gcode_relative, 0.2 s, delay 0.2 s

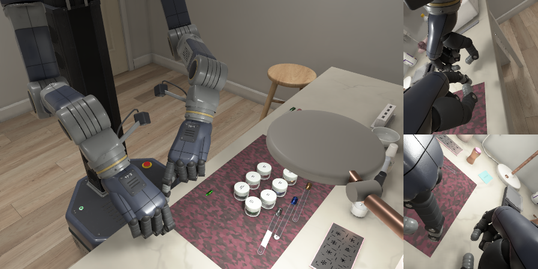R 567 -288 34, 2 0 -100, 100 5 2, 11, tips 18 29 106, 18 65 107, 6 43 74, -10 40 66, -21 39 60. L 538 -166 44, 7 -4 -100, -34 94 -6, 0, tips 33 -78 94, 29 -110 121, 5 -40 64, -10 -37 59, -22 -37 54. Camera 888 -508 525, -53 61 -59, 75 66 0

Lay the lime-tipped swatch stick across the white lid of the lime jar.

T1 G91 G1 X0.3 Y0.6 Z0.0 A0.0 B0.0 C0.0 S10.6
T2 G91 G1 X0.3 Y-0.1 Z0.0
